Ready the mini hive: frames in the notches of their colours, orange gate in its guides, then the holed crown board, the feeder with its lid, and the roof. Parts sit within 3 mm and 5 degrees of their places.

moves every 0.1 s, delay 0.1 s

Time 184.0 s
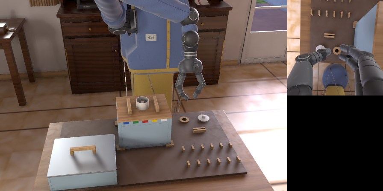C532 R556681544503596471401499488022t500477675i515522677m485522677e453553569

R540530515512500501500t500500501i500500501m500500501
R532533512512500501500t500501500i500499500m500499500
R525533510510500500500t500505499i500496499m500496499
R515527507506499500500t500499500i500501500m500501500e514523489
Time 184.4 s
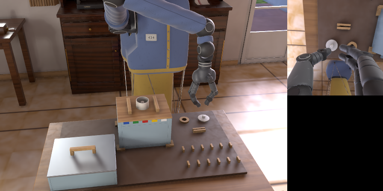C532 R572696550501599487401499488023t500477676i515522677m485522678e470564561

R506519503503499500500t500502500i500499500m500499500e507514494
R501509502t500497501i500502501m500502501
Rt500502500i500499500m500499500
Rt500506499i500496499m500496499
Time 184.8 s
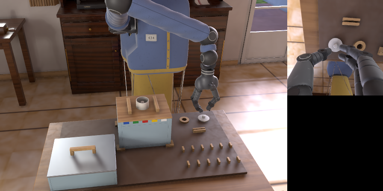C532 R575703551501600492401500487021t500478676i515522677m485522677e475571558

Rt500508497i500494498m500494498
R501500501t500497501i500501501m500501501
R501505500502500500500
R501511499504500500500
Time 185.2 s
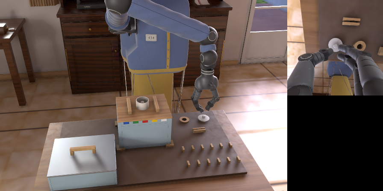C532 R575703551501600492401500487015t500481675i515519677m485519677e475571558

R501514498505500501500
R501515498505500501500
R500513499
R500509501501500500500
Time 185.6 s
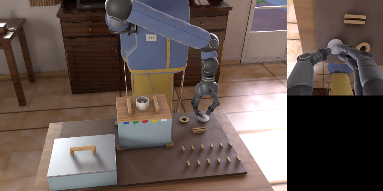C532 R575710550500600499401500487022t500477676i515521678m485521678e475577555

R500504501
hold
Rt500504500i500496500m500496500
Rt500505500i500495500m500495500
